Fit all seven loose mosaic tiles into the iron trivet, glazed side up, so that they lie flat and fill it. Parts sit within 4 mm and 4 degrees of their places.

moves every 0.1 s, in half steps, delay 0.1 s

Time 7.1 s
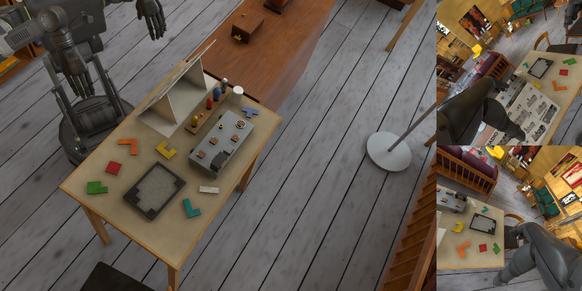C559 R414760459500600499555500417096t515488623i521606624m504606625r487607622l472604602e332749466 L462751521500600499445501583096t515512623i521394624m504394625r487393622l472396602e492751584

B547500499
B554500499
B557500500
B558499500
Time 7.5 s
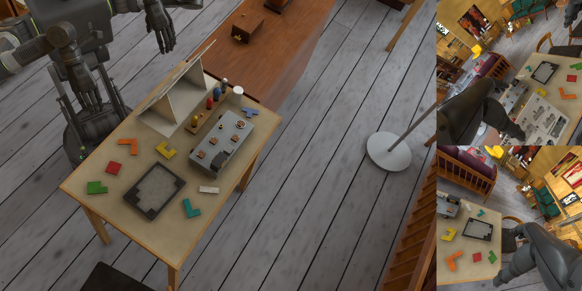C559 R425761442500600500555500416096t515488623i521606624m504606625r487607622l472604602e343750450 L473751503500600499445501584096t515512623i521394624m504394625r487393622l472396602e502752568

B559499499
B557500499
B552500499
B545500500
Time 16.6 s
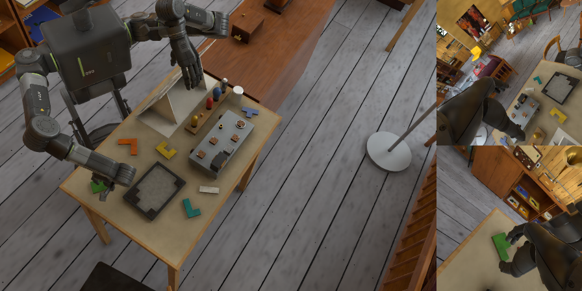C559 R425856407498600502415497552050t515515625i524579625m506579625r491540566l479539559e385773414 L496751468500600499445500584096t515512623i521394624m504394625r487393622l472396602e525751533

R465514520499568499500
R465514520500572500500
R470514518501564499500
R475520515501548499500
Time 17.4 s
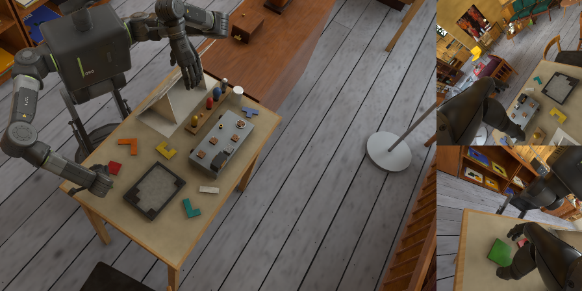C559 R417862412499600502461498592071t515503624i524590625m506590625r491540566l479539559e367778409 L496751467500600500445500584096t515512623i521394624m504394625r487393622l472396602e525751533

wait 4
R497496503
hold
hold
hold
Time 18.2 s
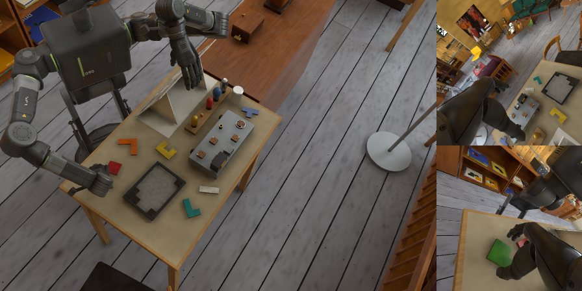C559 R417862412499600502461498592071t515503624i524590625m506590625r491540566l479539559e367777409 L496751467500600500445500584096t515512623i521394624m504394625r487393622l472396602e525751532

R500506500t500503500i500497500m500497500
R500516500499502499500i500498500m500499500
R500524500t500507500i500496500m500496500r499501498l500500499
R500524500t500504500i500495500m500496500r499500500l500500501
R500516500t500508500i500491500m500490500l500500501
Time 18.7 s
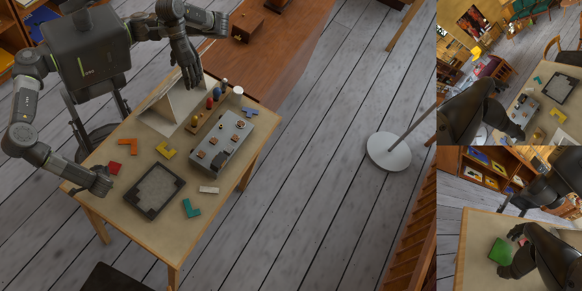C559 R417865412500600501462499592065t515507625i524587625m506588625r490540566l479539559e367779409 L496751467500600499445500584096t515512623i521394624m504394625r487393622l472396602e525751532

Rt500501500i500499500m500499500r500500501
Rt500506500i500498500m500498500r500501499l500500499
Rt500511499i499496500m500496499r500500497l501500497
Rt501514499i499493500m500493499r500500497
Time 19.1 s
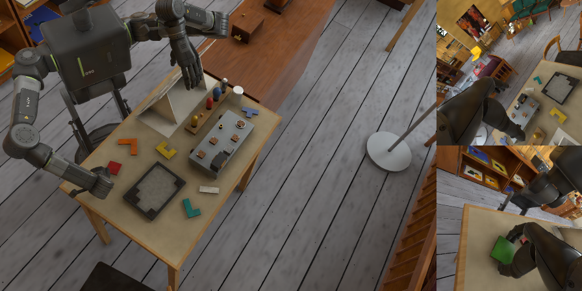C559 R417867411500600501462499592056t515512625i524582625m506583625r490540566l479539560e368780409 L496751467500600500445500584096t515512623i521394624m504394625r487393622l472396602e525751532

Rr500500497l501501497
Rt501513498i500492499m500493499r500500497
Rr500500497l500500498
Rr500500497l500500498
Rl500500498
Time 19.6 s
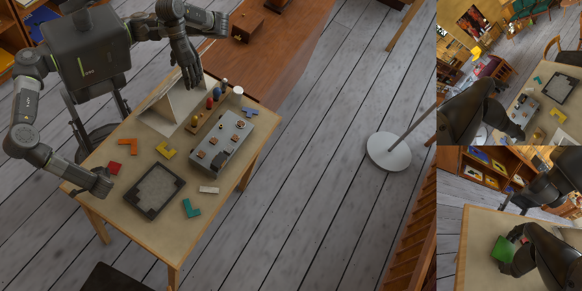C559 R417867412500600501462499592050t515515624i524580625m506580625r490540561l479539555e368780409 L496751467500600500445500584096t515512623i521394624m504394625r487393622l472396602e525751532

Rr500501497l500501498
R501488501500494500500
R507472498500484500500
R520456496500462500500t501514498r500501499l500501498e540474507
R535450492500438500500e566472514
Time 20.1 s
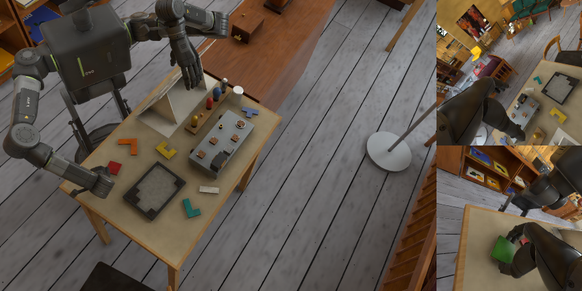C559 R417865411500600501458499591050t515515624i524580625m506580625r490541558l478540553e369779410 L496751467500600500445500584096t515512623i521394624m504394625r487393622l472396602e525751532

R548454490500416500500e589476522
R553464487500406500500r500501499e589482528
R553472487499400501500e583484531
R553478487499402501500e573482532
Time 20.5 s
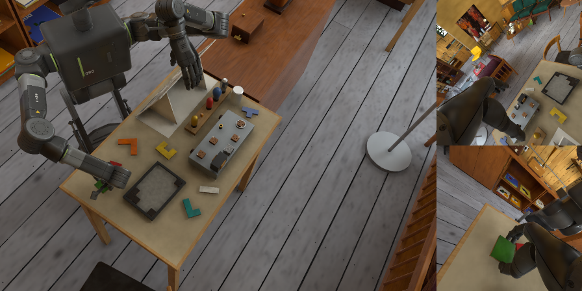C559 R426857409500600501419499559050t515515624i524580625m506580625r490542557l478541551e383775413 L496751467500600500445500584096t515512623i521394624m504394625r487393622l472396602e525751532

R553482487499402501500
R553486487500400500500
R552488485499398499500
R552490485499400499500e516484512
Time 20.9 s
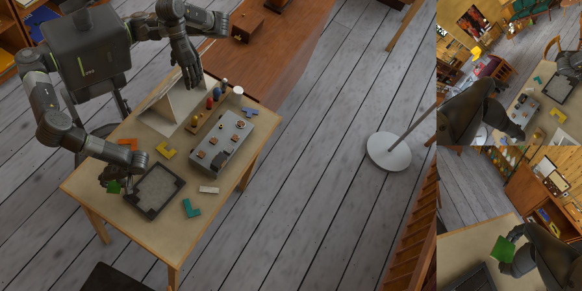C559 R436854406498600501400498497050t515515624i524580625m506580625r490542556l478541551e395771419 L496751468500600499445500584096t515512623i521394624m504394625r487393622l472396602e525751533

R552492485499400499500e503496503
R552494485500400500500e491504495
R552496485499398499500e481508488
R550500487499398499500e472514483
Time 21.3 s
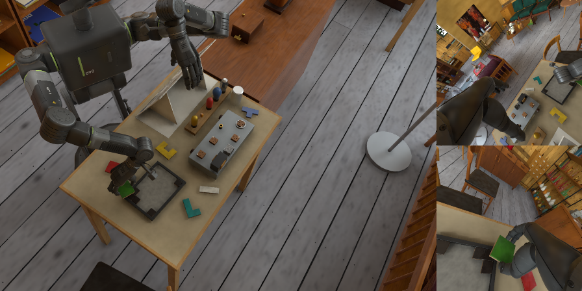C559 R447852403498600499423498436050t515515624i524580625m506580625r490542556l478541551e397769420 L496751468500600499445501584096t515512623i521394624m504394625r487393622l472396602e525751533

R550500487500400497500e461518478
R552502485500400497500e460512479
R550504484500402497500
R553504484500400497500
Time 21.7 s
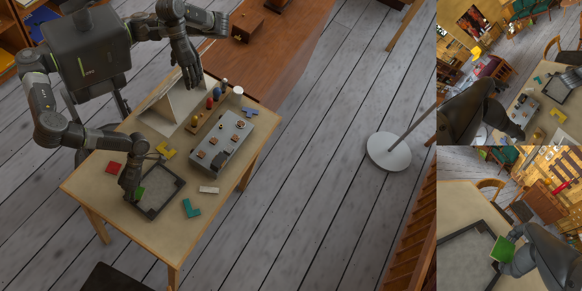C559 R457853400499600498480498402050t515515624i524580625m506580625r490542556l478541551e391772416 L496751468500600499445500584096t515512623i521394624m504394625r487393622l472396602e525751532

R550510484501402499500
R549514485501402499500
R545518487500412497500
R538520489500424497500
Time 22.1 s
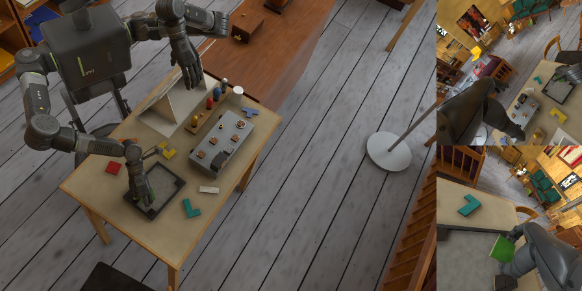C559 R468855397499600499544499410050t515515624i524580625m506580625r490542556l478541551e385772414 L496751468500600499445500584096t515512623i521394624m504394625r487393622l472396602e525751533

R528524490501440496500
R519526491501458496500
R510522495501476496500
R504512498501490499500
